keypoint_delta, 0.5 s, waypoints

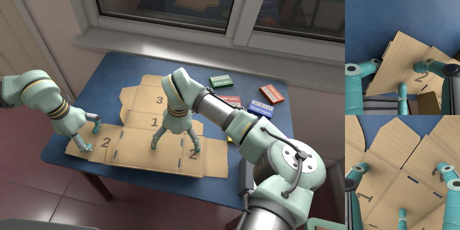R 27 605 348, 0 100 1, -6 1 -100, 142, tips 0 -78 146, 70 41 146, -69 40 146. L -258 610 336, 24 97 -3, 59 -12 80, 46, tips 0 31 133, 27 -15 132, -27 -16 133. Base. Camera 620, 2 81 58, 100 -2 0

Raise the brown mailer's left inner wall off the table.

R501518496501500496502500505t500501501i498498501m502499501 L545450478497501498503501505t500501501i500500500m501500500 B500500500
